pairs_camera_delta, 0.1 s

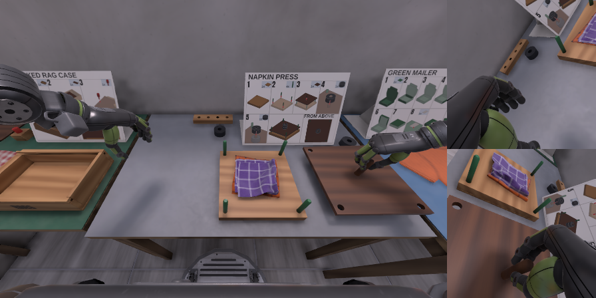R 465 54 480, 0 67 75, -93 -27 23, 8, tips 15 36 123, 24 58 125, 6 60 125, -10 43 56, -22 41 51. L -241 -8 410, 0 67 75, -50 65 -58, 60, tips 15 -10 124, 21 -84 126, 4 -84 126, -13 -85 122, -27 -87 109. Base. Head 0 48. Camera 503, 0 -67 -74

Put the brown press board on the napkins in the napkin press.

R: position x=-3 y=-27 z=-30 rotation rx=+0.1 ry=+0.0 rz=+0.0 grip=-8 thumb thumb_x=+3 thumb_y=+25 thumb_z=-11 index index_x=-3 index_y=-12 index_z=-5 middle middle_x=+0 middle_y=-14 middle_z=-7 ring ring_x=+0 ring_y=+0 ring_z=+0 little little_x=+0 little_y=+0 little_z=+0 | L: position x=+0 y=+0 z=+0 rotation rx=+0.1 ry=+0.0 rz=+0.0 grip=-1 index index_x=+0 index_y=+0 index_z=+0 middle middle_x=+0 middle_y=+0 middle_z=+0 ring ring_x=+0 ring_y=+0 ring_z=+0 little little_x=+0 little_y=+0 little_z=+0 | base forward=+0 left=+0 turn_left=+0.0
